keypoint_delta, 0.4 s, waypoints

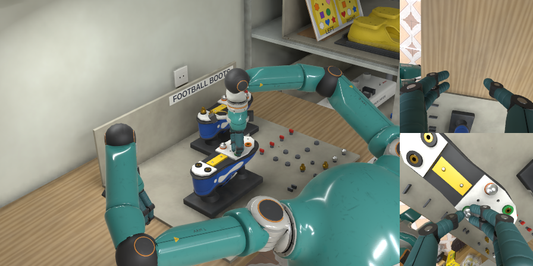R 69 905 1447, 0 100 5, -3 -5 100, 7, tips 0 -12 145, 12 14 147, -12 11 146. L -220 900 1138, 1 100 1, -82 0 58, 62, tips 0 40 145, 12 -39 146, -12 -39 147. Base. Camera 1076, -3 50 86, 100 5 0

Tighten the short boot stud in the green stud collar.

R499500499498500508507500493t500520490i500481492m500486494 L500500500497500502504500497t500500500i500500500m500500500 B500500500
